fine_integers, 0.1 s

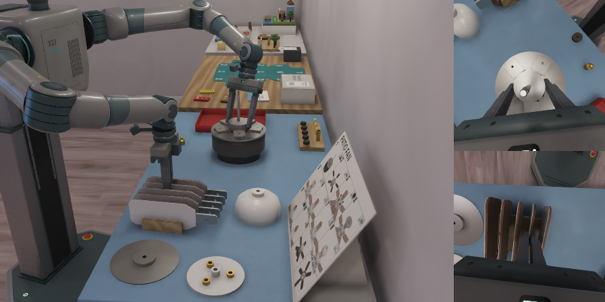R 557 -147 75, 0 0 -100, -16 99 0, 5. L 632 299 133, -7 -33 -94, -98 22 0, 80. Base. Camera 1147 -1209 771, -32 85 -43, 94 35 -1
55737,-14729,7517,2497,-31289,28,493,63156,29897,13345,17907,-22288,3060,7954,0,0,0

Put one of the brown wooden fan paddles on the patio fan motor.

55718,-14805,7456,2484,-31280,51,0,63559,28983,13725,18026,-22083,3193,6952,-14,3,-1
